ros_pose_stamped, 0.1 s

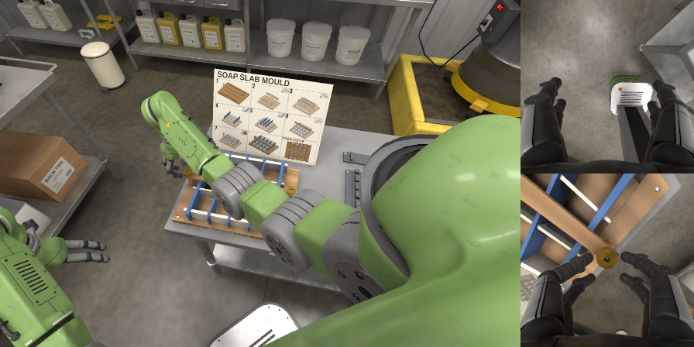R 644 -98 91, 0 0 -100, 6 100 0, 39, tips 18 -27 146, 18 28 147, -18 27 146, -18 -27 146. L 477 269 128, 0 0 -100, 0 -100 0, 126, tips 18 74 147, 18 -74 147, -18 -74 147, -18 74 147. Base. Head -33 55. Camera 95 -39 769, 48 -31 -82, -55 -84 0
right_pose: {position: {x: 0.6435, y: -0.0976, z: 0.0915}, orientation: {x: 0.031, y: 1.000, z: 0.000, w: 0.002}}
right_gripper: {position: 0.0387}
right_thumb: {thumb_x: 0.0182, thumb_y: -0.0270, thumb_z: 0.1462}
right_index: {index_x: 0.0184, index_y: 0.0277, index_z: 0.1467}
right_middle: {middle_x: -0.0184, middle_y: 0.0270, middle_z: 0.1463}
right_ring: {ring_x: -0.0184, ring_y: -0.0270, ring_z: 0.1464}
left_pose: {position: {x: 0.4773, y: 0.2686, z: 0.1277}, orientation: {x: 1.000, y: 0.000, z: -0.001, w: 0.000}}
left_gripper: {position: 0.1261}
left_thumb: {thumb_x: 0.0184, thumb_y: 0.0740, thumb_z: 0.1466}
left_index: {index_x: 0.0184, index_y: -0.0741, index_z: 0.1465}
left_middle: {middle_x: -0.0184, middle_y: -0.0741, middle_z: 0.1465}
left_ring: {ring_x: -0.0184, ring_y: 0.0741, ring_z: 0.1465}
base: {forward: 0.0000, left: 0.0000, turn_left: 0.000}
head: {pan: -0.579, tilt: 0.964}

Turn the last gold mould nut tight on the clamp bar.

right_pose: {position: {x: 0.6416, y: -0.0897, z: 0.0914}, orientation: {x: -0.203, y: 0.979, z: 0.000, w: 0.001}}
right_gripper: {position: 0.0389}
right_index: {index_x: 0.0184, index_y: 0.0280, index_z: 0.1468}
right_middle: {middle_x: -0.0184, middle_y: 0.0269, middle_z: 0.1464}
right_ring: {ring_x: -0.0184, ring_y: -0.0272, ring_z: 0.1463}
base: {forward: 0.0001, left: 0.0001, turn_left: 0.000}
